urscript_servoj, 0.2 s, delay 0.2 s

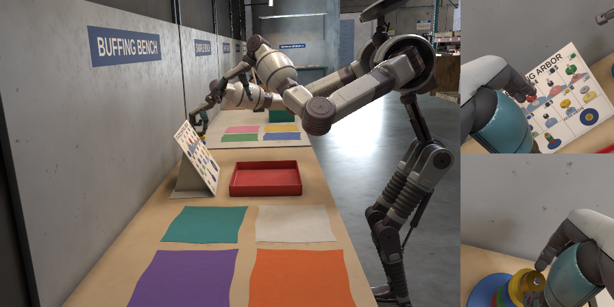R joints 83 12 -37 57 15 -79 41, 1006 -157 174, 0 0 -100, 94 -33 0, 18, tips 21 32 153, 22 87 155, 9 54 92. L joints 84 32 -39 106 41 -104 42, 776 151 376, 0 0 -100, -100 0 0, 119, tips 22 14 152, 30 -130 154, 6 -130 154. Torso joints 489. Base. Camera 614 2005 586, 10 -96 -24, -99 -9 -5
servoj([1.4548, 0.2068, -0.6434, 0.9937, 0.2551, -1.3772, 0.7213]) # right
rq_move(216) # right
set_thumb([0.021, 0.032, 0.153]) # right
set_index([0.022, 0.087, 0.155]) # right
set_middle([0.009, 0.054, 0.092]) # right
servoj([1.4733, 0.5583, -0.6738, 1.8430, 0.7239, -1.8194, 0.7365]) # left
rq_move(0) # left
set_thumb([0.022, 0.014, 0.152]) # left
set_index([0.030, -0.130, 0.154]) # left
set_middle([0.006, -0.130, 0.154]) # left
set_torso([0.489])
set_base([0.000, 0.000, 0.0000])

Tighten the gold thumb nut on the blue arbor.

servoj([1.4546, 0.2070, -0.6434, 0.9947, 0.2550, -1.3777, 0.7214]) # right
rq_move(255) # right
set_thumb([0.023, 0.045, 0.151]) # right
set_index([0.025, 0.072, 0.152]) # right
set_middle([0.009, 0.054, 0.091]) # right
set_base([0.000, 0.000, 0.0004])
